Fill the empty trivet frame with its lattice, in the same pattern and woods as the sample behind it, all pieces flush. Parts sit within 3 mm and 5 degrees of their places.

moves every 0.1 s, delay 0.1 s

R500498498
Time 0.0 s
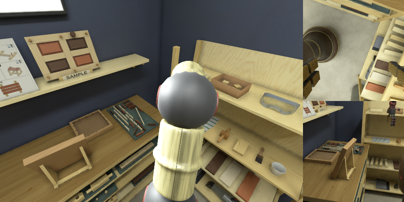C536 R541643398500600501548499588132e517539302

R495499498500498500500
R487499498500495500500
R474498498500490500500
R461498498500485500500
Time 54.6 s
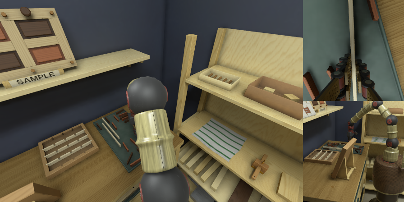C536 R477684408500600500593500538007e498553325

R500492499
R500485499
R500479499
R500479498
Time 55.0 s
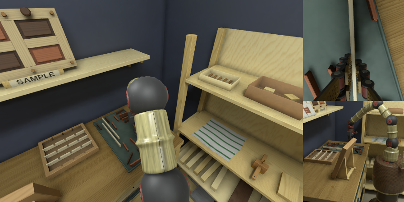C536 R477681408500600500593500538007e498552324

R495482497
R488486495500499500500
R474490490500498500500
R461492485501497500500
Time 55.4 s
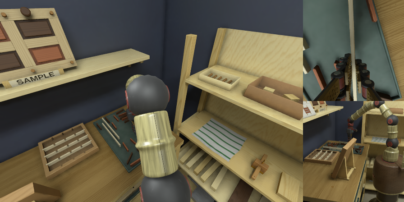C536 R473674407500600500592500539007e497550320

R450495481501496500500
R443497479500495501500
R440499479500495501500
R439499479500495501500
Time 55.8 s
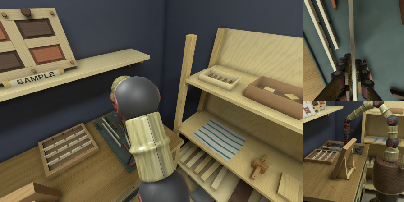C536 R454672400501600501590499544007e491549318

R439498478500495501500
R439498478500495501500
R439499478500495502500
R439498479500495502500
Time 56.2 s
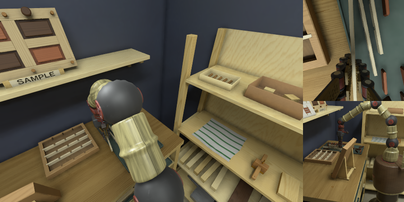C536 R424672390501600501586499551007e478552316

R439498479500495501500
R439499478500494501500
R439499478500494502500
R440498479500495502500
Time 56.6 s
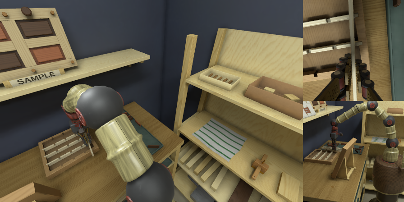C536 R401672382500600501582499557007e468556316

R443498480500496501500
R447499482501496501500
R455500485501496502500
R465501487500497502500
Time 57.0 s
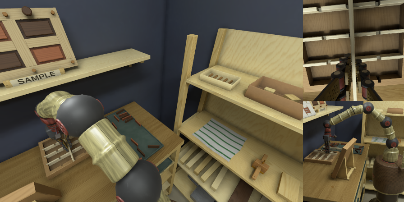C536 R376672374500600502578499562007e455562316

R476501491500498501500
R485501495500498501500
R493501499
hold
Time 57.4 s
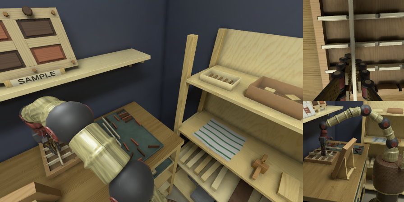C536 R364673369499600502576499565007e449566315

hold
hold
hold
hold
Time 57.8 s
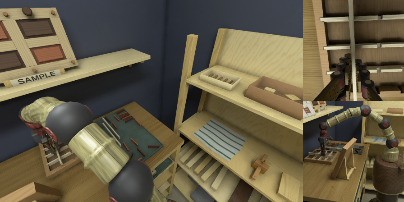C536 R364674370498600502576500565007e448567315

R502499500
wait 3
R501500500
R500502500
R500503500
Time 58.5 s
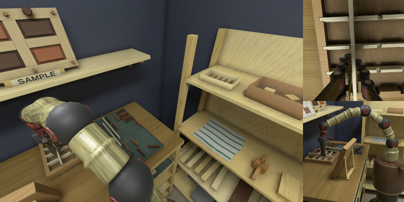C536 R364675370498600502576500565007e448567316

R501502500
R501501499501500501500
R500501498
R499500496
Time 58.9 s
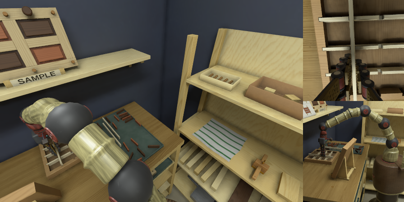C536 R363676369498600503576500565007e448567315

R500500497
R501500497
R503500498499500500500
R505500498498501499500
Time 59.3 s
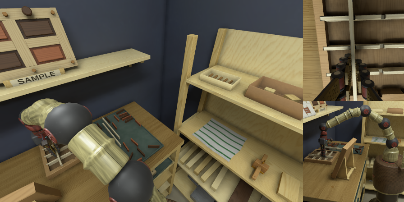C536 R363676369498600503575500566007e448567315

R505501499498502499500
R505501499
R504501498498501498500
R503501498499500498500
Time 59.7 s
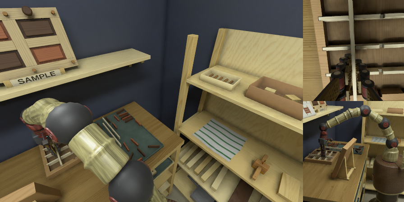C536 R364676369498600502576500565007e448567315

R502501497499499498500
R501501497499498499500
R502502497499499500500
R502502498499500500500
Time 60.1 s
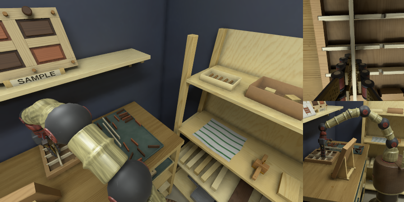C536 R364677369499600501575500566007e447568316

R502502499
R502502499
hold
R502499499
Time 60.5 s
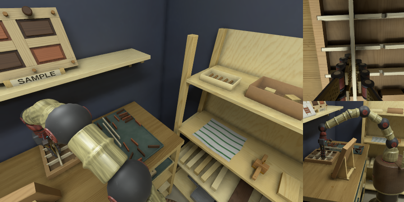C536 R364678369500600500575500566007e447569316

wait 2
R502500499
R502503499
R502505499
R502505499
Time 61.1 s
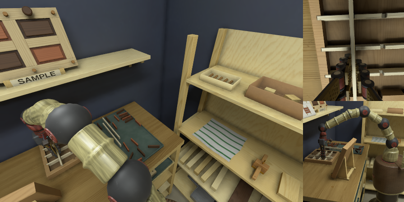C536 R364679369500600500575500566007e446569316

R502504498
R502504498
R502504499
hold
